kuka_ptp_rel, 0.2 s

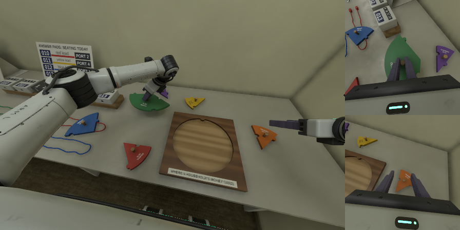R joints -38 91 31 124 -116 46 35, 503 -367 927, 67 12 -73, 18 -98 0, 60. L joints 83 17 -88 65 -128 104 117, 613 246 882, 19 56 -81, 95 -31 1, 17. Torso joints 322. Base. Head 10 48. Camera 147 14 1290, 66 12 -74, 18 -98 0

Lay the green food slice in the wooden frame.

R: PTP_REL {A1 0.05, A2 -0.14, A3 0.04, A4 0.09, A5 -0.04, A6 0.11, A7 -0.05}
L: PTP_REL {A1 0.63, A2 2.38, A3 -0.21, A4 7.17, A5 -0.07, A6 -1.05, A7 -3.02}
L: GRIP(0.0)
